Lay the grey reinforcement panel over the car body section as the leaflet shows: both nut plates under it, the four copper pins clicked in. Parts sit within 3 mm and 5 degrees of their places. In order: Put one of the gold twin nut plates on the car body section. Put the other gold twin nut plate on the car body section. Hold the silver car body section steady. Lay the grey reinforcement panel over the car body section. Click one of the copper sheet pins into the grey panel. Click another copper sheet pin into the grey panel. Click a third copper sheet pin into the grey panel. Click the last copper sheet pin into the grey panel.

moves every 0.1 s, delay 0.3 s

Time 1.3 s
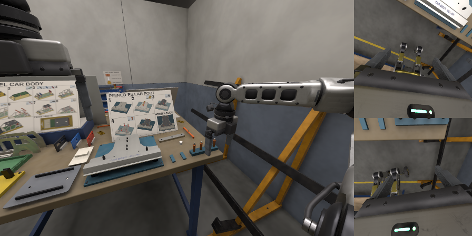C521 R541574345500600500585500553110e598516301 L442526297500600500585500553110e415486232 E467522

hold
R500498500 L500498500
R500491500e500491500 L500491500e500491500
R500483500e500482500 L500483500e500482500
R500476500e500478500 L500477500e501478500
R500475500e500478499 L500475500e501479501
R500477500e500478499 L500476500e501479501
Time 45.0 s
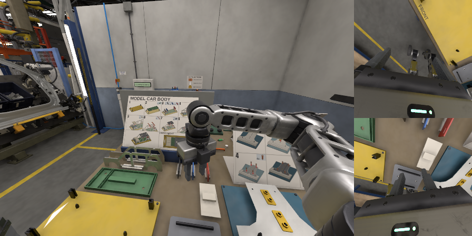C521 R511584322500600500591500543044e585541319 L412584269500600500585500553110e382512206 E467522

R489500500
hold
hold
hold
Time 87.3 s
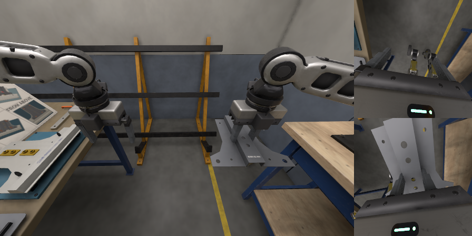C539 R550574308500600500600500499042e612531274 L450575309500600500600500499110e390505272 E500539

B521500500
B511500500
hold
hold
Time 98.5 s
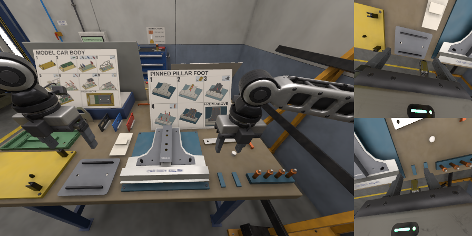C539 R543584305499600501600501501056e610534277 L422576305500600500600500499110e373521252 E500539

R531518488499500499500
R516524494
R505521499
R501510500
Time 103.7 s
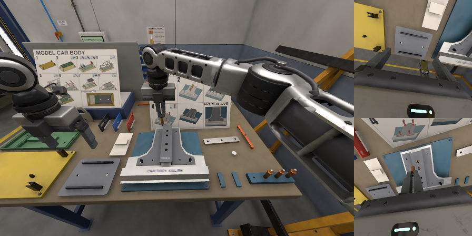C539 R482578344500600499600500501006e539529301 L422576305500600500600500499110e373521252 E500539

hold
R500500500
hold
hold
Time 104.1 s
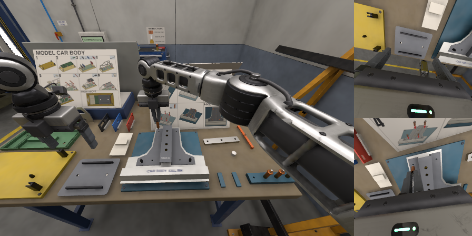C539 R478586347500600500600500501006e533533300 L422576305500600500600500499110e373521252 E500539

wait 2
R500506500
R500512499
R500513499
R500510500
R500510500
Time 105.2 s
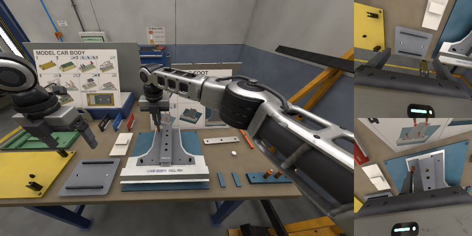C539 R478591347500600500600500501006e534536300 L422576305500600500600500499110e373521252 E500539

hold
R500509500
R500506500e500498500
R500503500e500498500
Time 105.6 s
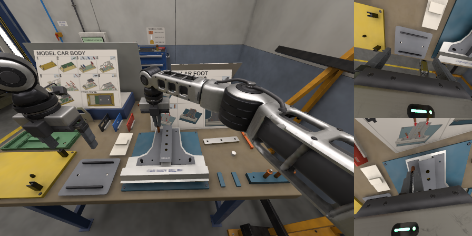C538 R478593347500600501600500501006e534537301 L422576305500600500600500499110e373521252 E500539

R500501499e500498501
hold
hold
hold
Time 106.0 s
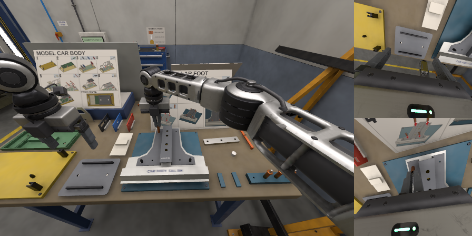C539 R478593347500600500600500501006e534536300 L422576305500600500600500499110e373520252 E500539

hold
R500499500
R500498500
hold
hold
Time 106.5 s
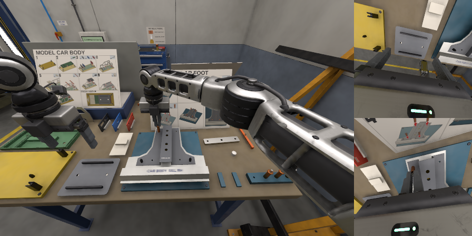C539 R478592347500600501600500501006e534536300 L422575305500600500600500499110e373521252 E500539

hold
R500498499500500500515
hold
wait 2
R501492500
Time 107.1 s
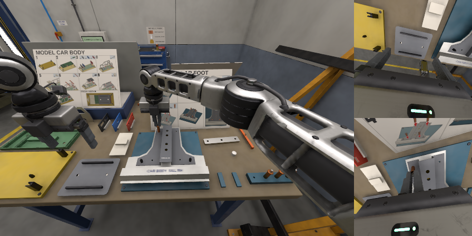C539 R478592346500600500600500501020e534536300 L422575305500600500600500499110e373521252 E500539

R503478499
R513473494
R529480486
R541489480
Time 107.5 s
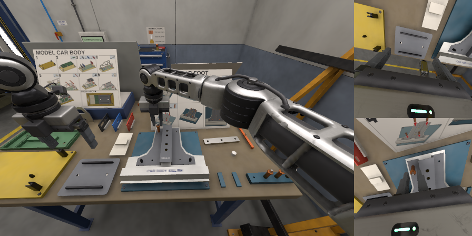C539 R479591346500600500600500501021e534535300 L422575305500600500600500499110e373521252 E500539

R547496477
R549500476
R550501475e558499492
R551500475
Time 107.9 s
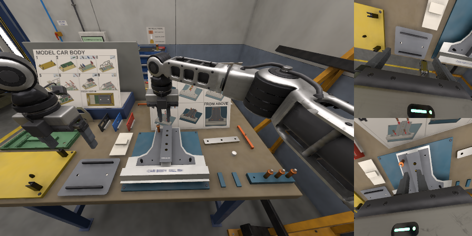C539 R489582341500600501600500501021e551530303 L422575305500600500600500499110e373521252 E500539

R551500475
R550501475
R550501475
R550501475
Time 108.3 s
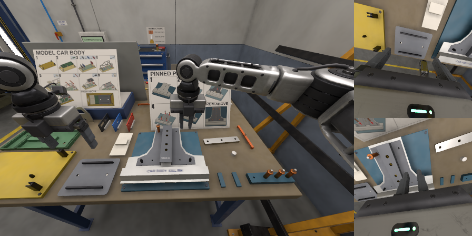C539 R511581330499600501600501501021e577530299 L422576305500600500600500499110e373521252 E500539

R550501475e545499467
R550501475
R550501475
R550501476
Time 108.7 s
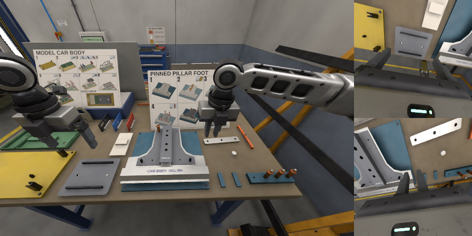C539 R533582319499600501600501501021e598532288 L422576305500600500600500499110e373521252 E500539

R550501476
R549501476
R548503476
R542510479
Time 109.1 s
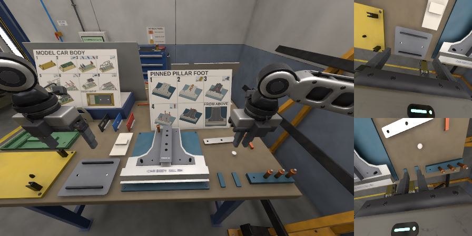C539 R554582308499600501600501501021e616533270 L422576305500600500600500499110e373521252 E500539

R528523486
R514531493
R506529498
R502524499
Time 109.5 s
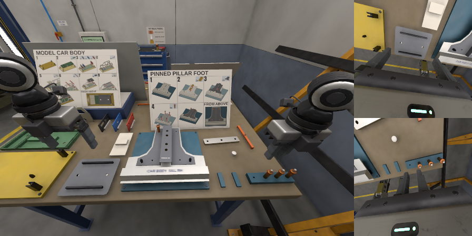C539 R574584298499600501600501501021e626535247 L422576305500600500600500499110e373521252 E500539

R500519500
R500514500
R500507500
hold
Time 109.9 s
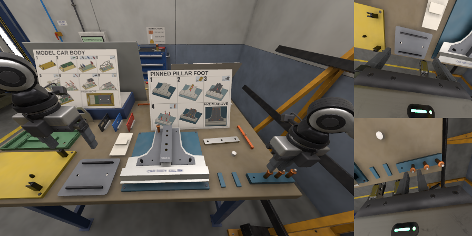C539 R578596296500600500600500501021e627537243 L422576305500600500600500499110e373521252 E500539

R500500500500499500500
hold
hold
R500500500500500500480
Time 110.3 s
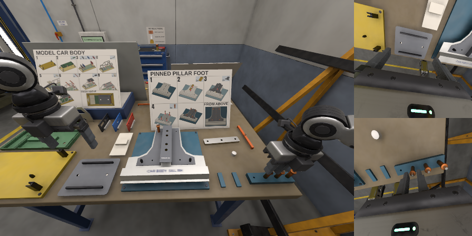C539 R578600296500600500600500501021e627537243 L422576305500600500600500499110e373521252 E500539

hold
hold
hold
R500494500
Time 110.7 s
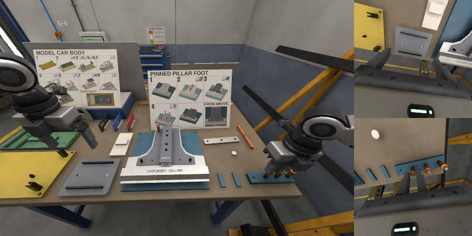C539 R578600296500600500600500502006e627537243 L422576305500600500600500499110e373521252 E500539

R500481500
R498467502
R493457504
R485456509e494489522 Le500500500
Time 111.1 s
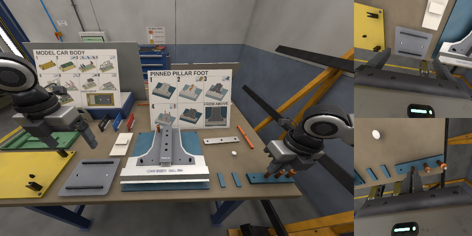C539 R578598296500600500600500502006e627537243 L422576305500600500600500499110e373521252 E500539

R473464517e488488538
R463476524e481488549
R457489527
R455497528
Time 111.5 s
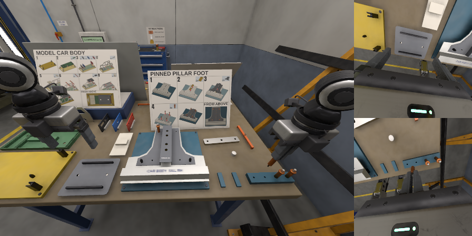C539 R574580299500600500600500501006e626534247 L422576305500600500600500499110e373521252 E500539

R454500528
R454500529
R455501529
R455501528
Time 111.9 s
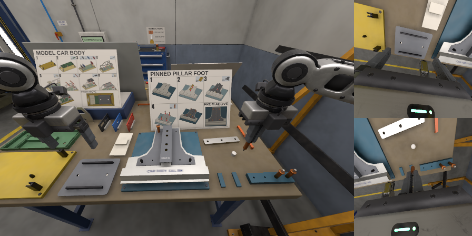C539 R555576311500600499600500502006e616530269 L422576305500600500600500499110e373521252 E500539

R455500528
R455500528e456494527
R455500529
R455500529
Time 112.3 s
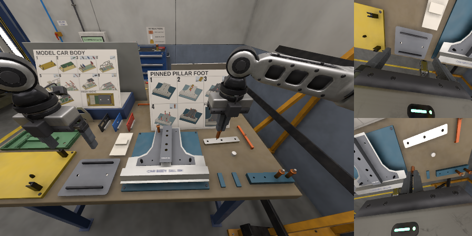C539 R535576324500600499600500502006e600530287 L422576305500600500600500499110e373521252 E500539

R455500529
R456503528
R460510526
R469518521
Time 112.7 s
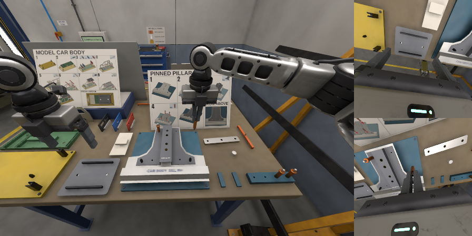C539 R515575336500600499600500501006e579528298 L422575305500600500600500499110e373521252 E500539

R484525512
R495523505
R500513502
hold
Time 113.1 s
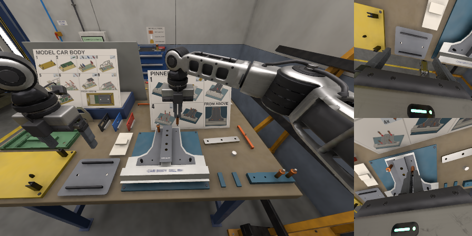C539 R500581346500600499600500501006e558530303 L422575305500600500600500499110e373521252 E500539

R501501500
hold
hold
hold
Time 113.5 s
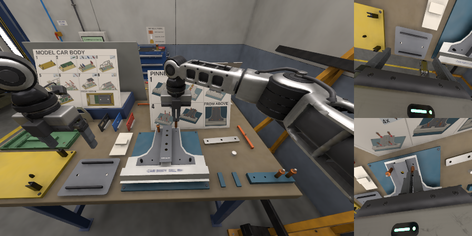C539 R499585347500600500600500502006e556533303 L422575305500600500600500499110e373521252 E500539

hold
R501506500 Le500496501
R501511500
R500512500
R500510500
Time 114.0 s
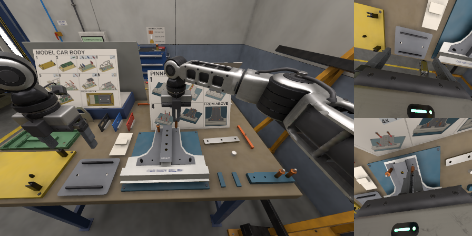C539 R499586347500600500600500502006e557533303 L422576305500600500600500499110e373521252 E500539

R500509500
R500511500
R500513500
R500515500
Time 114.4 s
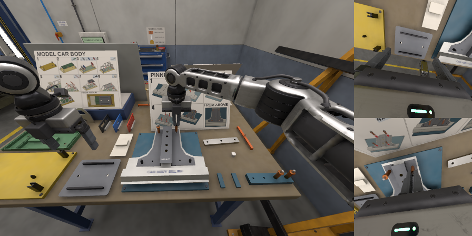C539 R499592347500600500600500502006e557536303 L422577305500600500600500499110e373521252 E500539

R501514500
hold
R501507500
R501503500
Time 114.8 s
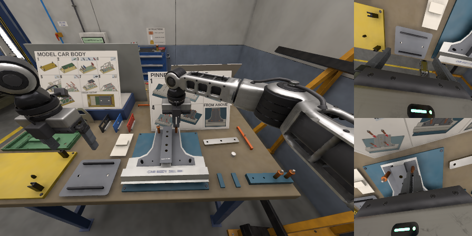C538 R499594347499600501600501502006e557538303 L422577305500600500600500499110e373521252 E500539

R501500500
R501498500
R501497500
hold
hold
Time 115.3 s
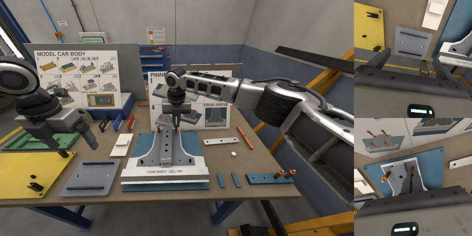C539 R499594347499600500600501502006e557538303 L422577305500600500600500499110e373521252 E500539

R501497499500500499515
hold
hold
hold
R500494500
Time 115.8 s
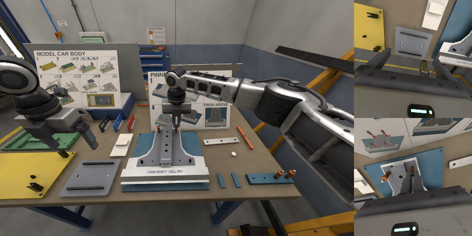C539 R499594347500600500600500502020e557538303 L422577305500600500600500499110e373521252 E500539

R501480499
R511474494
R527479485e536488496
R540488479e550492492
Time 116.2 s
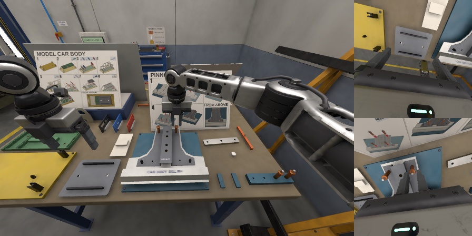C539 R500591346500600500600500502021e557537303 L422577305500600500600500499110e373521252 E500539

R545495476e551496489
R545499474
R545500474499501500500
R546501474
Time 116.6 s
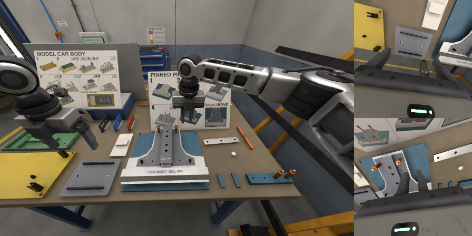C539 R512583340500600501600500502021e570532301 L422577305500600500600500499110e373521252 E500539

R546501475
R546501475
R546501474
R545501474
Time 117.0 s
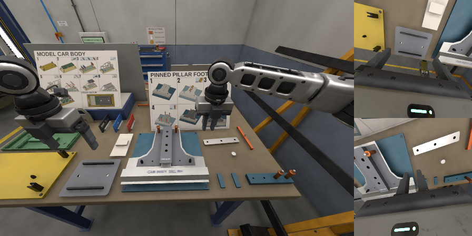C539 R532583328500600501600500501021e591533293 L422577305500600500600500499110e373521252 E500539

R545501475e534499462
R546500475e533499458
R546500475e530501454
R545501475e526501453
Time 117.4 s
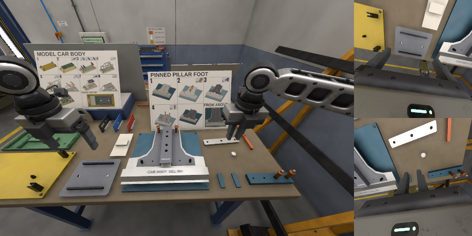C539 R552583317500600500600500501021e609534278 L422577305500600500600500499110e373521252 E500539

R545500475
R544502476
R542507477
R532516482
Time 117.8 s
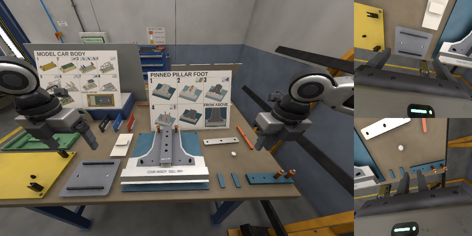C539 R572583306500600500600500501021e622534258 L422577305500600500600500499110e373521252 E500539

R518527489
R508530496
R502526499
R500520500
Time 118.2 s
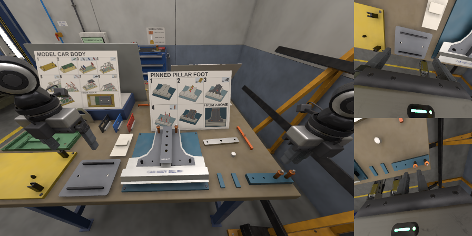C539 R587588297500600500600500501021e628535238 L422577305500600500600500499110e373521252 E500539

R500516501
R500511501
R500505500
hold
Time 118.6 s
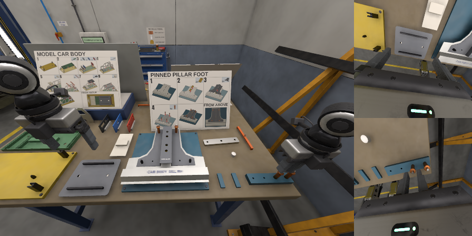C539 R588599296500600500600500501021e628536236 L422577305500600500600500499110e373521252 E500539

hold
hold
R500500500500500500480
hold
hold
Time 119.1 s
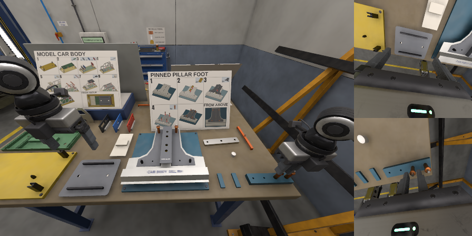C539 R588601296500600500600500501021e628537237 L422577305500600500600500499110e373521252 E500539

hold
R500493500
R500480500
R497466500
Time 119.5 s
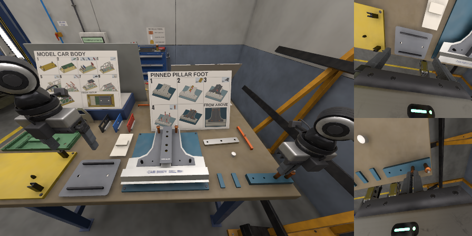C539 R588601296500600500600500501006e628537237 L422577305500600500600500499110e373521252 E500539

R492456501
R482457502
R468466504
R457478505e491492539 Le500501500
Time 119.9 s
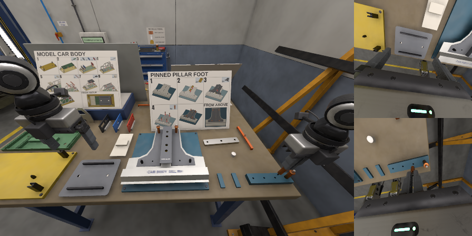C539 R587590296500600500600500501006e628536236 L422577305500600500600500499110e373521252 E500539

R451489505
R450496505
R449500505
R448501506
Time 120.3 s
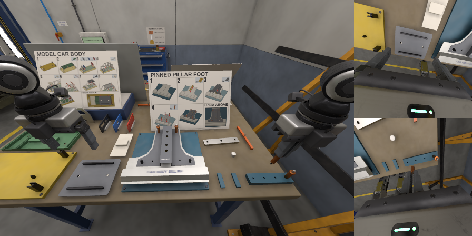C539 R573577298501600500600499501006e626533248 L422577305500600500600500499110e373521252 E500539

R448500506
R448500506
R449500506e462493539
R449500505
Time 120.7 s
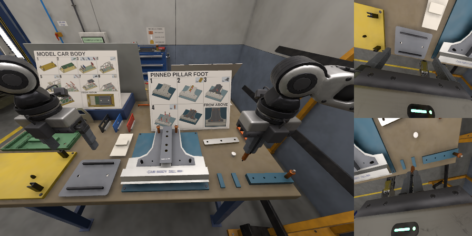C539 R550577301501600500600499501006e617531269 L422577305500600500600500499110e373521252 E500539

R449500505
R448500505
R449500506
R449500506
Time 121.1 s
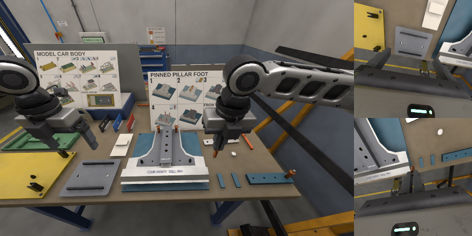C539 R527577303501600500600499501006e600529287 L422577305500600500600500499110e373521252 E500539

R449500506e450496516
R449500506e451494511
R449500506
R451504505
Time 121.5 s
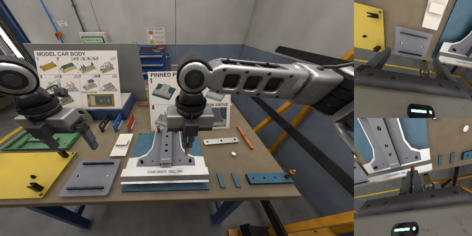C539 R505577306501600499600499501006e579528298 L422577305500600500600500499110e373521252 E500539

R457511505
R469520504
R485524502
R496520501
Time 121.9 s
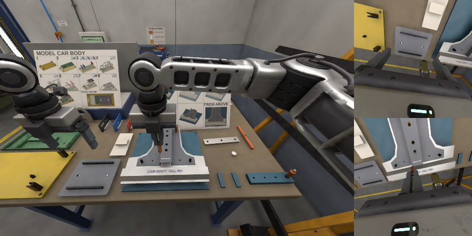C539 R483577308501600499600499501006e557526302 L422576305500600500600500499110e373521252 E500539

R500510501
hold
hold
hold
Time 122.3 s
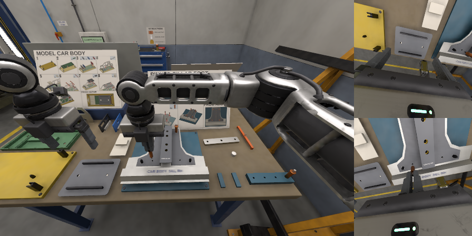C539 R476586309500600500600500501006e548531302 L422576305500600500600500499110e373521252 E500539

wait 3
R500506500
R500512500
R500513500
R500510499
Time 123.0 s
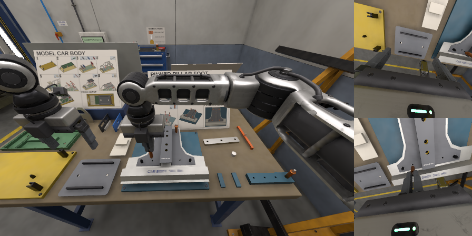C539 R477586309500600500600500501006e548532303 L422576305500600500600500499110e373521252 E500539

R500509499
R500512500
R500514500
R500516500
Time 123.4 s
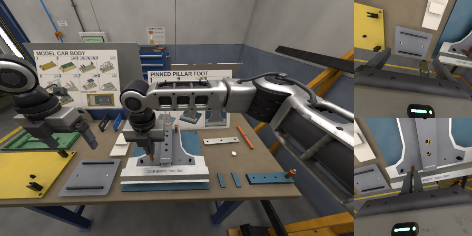C539 R476591309500600500600500501006e548534303 L422576305500600500600500499110e373521252 E500539

hold
hold
R501508499
R501505499
R501502500e500497500
